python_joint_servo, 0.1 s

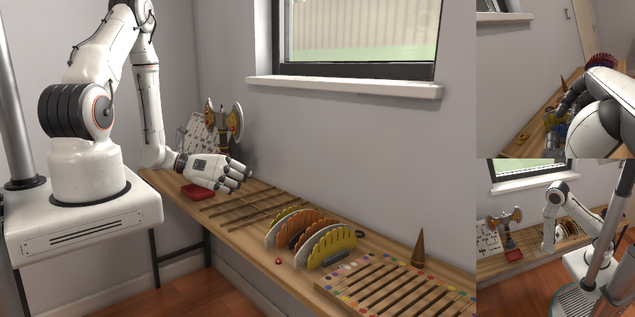R joints -45 46 133 111 -88 82, 534 95 170, 84 -5 -54, 10 -96 25, 13, tips 24 42 155, 25 92 156, 9 62 105, -14 57 94, -30 56 84. Torso joints 584. Base. Camera -50 -785 555, 51 81 -29, 84 -55 -4
arm.servo_j([-0.779, 0.803, 2.326, 1.931, -1.530, 1.436])
arm.gripper.move(0.013)
arm.move_thumb(0.024, 0.042, 0.155)
arm.move_index(0.025, 0.092, 0.156)
arm.move_middle(0.009, 0.062, 0.105)
arm.move_ring(-0.014, 0.057, 0.094)
arm.move_little(-0.030, 0.056, 0.084)
torso.move(0.584)
base.move(0.000, 0.000, 0.000)

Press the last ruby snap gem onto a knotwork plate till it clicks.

arm.servo_j([-0.687, 0.741, 2.390, 1.874, -1.366, 1.299])
arm.gripper.move(0.014)
arm.move_thumb(0.024, 0.041, 0.155)
arm.move_index(0.025, 0.091, 0.156)
arm.move_ring(-0.015, 0.057, 0.094)
